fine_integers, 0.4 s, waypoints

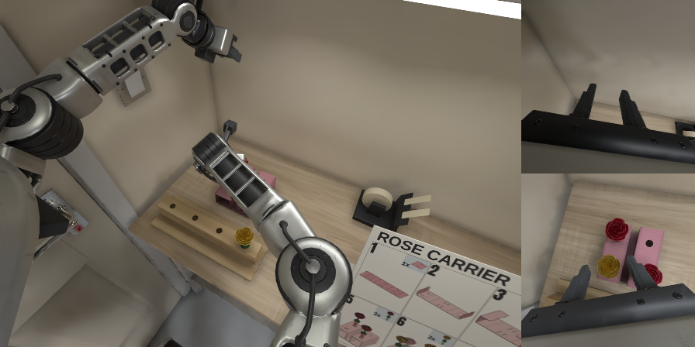R 575 129 142, 46 22 -86, 43 -90 0, 62. L 757 220 371, 77 0 -64, 0 -100 0, 40. Camera 227 -150 655, 57 29 -77, 47 -88 2
57501,12856,14182,-28511,-6407,-7820,6179,75713,22011,37088,28456,55,13291,3990

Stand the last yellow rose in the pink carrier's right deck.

46980,1873,15297,-28505,-6396,-7844,6479,75738,21945,37075,28465,51,13287,3990
